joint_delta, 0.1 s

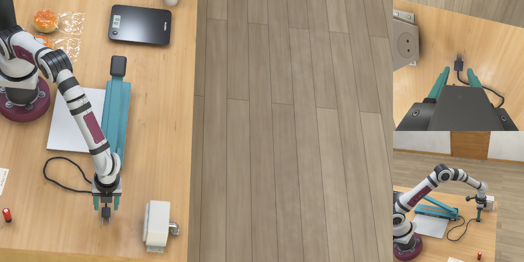R joints 51 52 78 -16 59 19, 307 -379 53, -1 0 -100, -100 -9 1, 44. Camera 389 -1215 1757, 8 55 -83, 99 3 12

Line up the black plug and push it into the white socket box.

R500521500508474508500
